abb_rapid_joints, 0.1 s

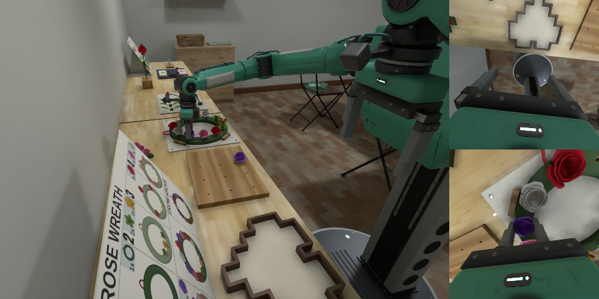R joints 67 56 -73 78 78 -85 35, 651 -461 47, 1 0 -100, -25 -97 0, 39. L joints 106 52 -80 128 -68 101 -100, 409 199 326, 0 0 -100, 0 -100 0, 110. Torso joints 578. Camera 715 477 520, -19 -84 -51, -98 22 1
T_ROB_R: MoveAbsJ [67.4,55.9,-73.0,77.7,78.0,-85.1,34.7], vmax, fine, tool0;
T_ROB_R: g_MoveTo 39.4;
T_ROB_L: MoveAbsJ [106.2,51.6,-79.7,128.1,-67.6,101.4,-100.3], vmax, fine, tool0;
T_ROB_L: g_MoveTo 110.0;
Set_torso [578.0];

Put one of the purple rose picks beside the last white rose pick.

T_ROB_R: MoveAbsJ [67.4,55.8,-73.0,77.6,78.0,-85.1,34.7], vmax, fine, tool0;
T_ROB_R: g_MoveTo 54.4;
